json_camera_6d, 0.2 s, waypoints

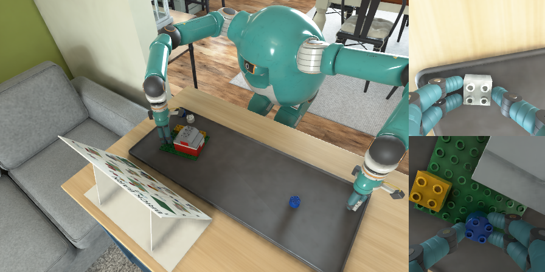R -145 3 1038, 9 71 69, 7 69 -72, 21, tips 0 -19 145, 12 20 146, -12 18 146. L 453 194 794, 10 69 72, -76 52 -39, 32, tips 0 25 145, 12 -24 146, -12 -24 146. Base. Camera 775, -8 -69 -72
{"right": {"position": [-0.145, 0.003, 1.038], "rotation": [0.993, -0.116, -0.009, 0.074, 0.691, -0.719], "gripper": 0.021, "thumb": [0.000, -0.019, 0.145], "index": [0.012, 0.020, 0.146], "middle": [-0.012, 0.018, 0.146]}, "left": {"position": [0.453, 0.194, 0.794], "rotation": [0.642, 0.512, -0.571, -0.761, 0.518, -0.391], "gripper": 0.032, "thumb": [0.000, 0.025, 0.145], "index": [0.012, -0.024, 0.146], "middle": [-0.012, -0.024, 0.146]}, "base": [0.000, 0.000, 0.000]}

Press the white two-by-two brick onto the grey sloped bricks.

{"right": {"position": [-0.144, 0.013, 1.048], "rotation": [0.993, -0.118, -0.011, 0.075, 0.697, -0.714], "gripper": 0.006, "thumb": [0.000, 0.012, 0.128], "index": [0.012, -0.007, 0.135], "middle": [-0.012, -0.007, 0.134]}, "left": {"position": [0.452, 0.195, 0.794], "rotation": [0.642, 0.512, -0.571, -0.761, 0.519, -0.390], "gripper": 0.014, "thumb": [0.000, 0.020, 0.145], "index": [0.012, -0.018, 0.146], "middle": [-0.012, -0.018, 0.146]}, "base": [0.000, 0.000, 0.000]}
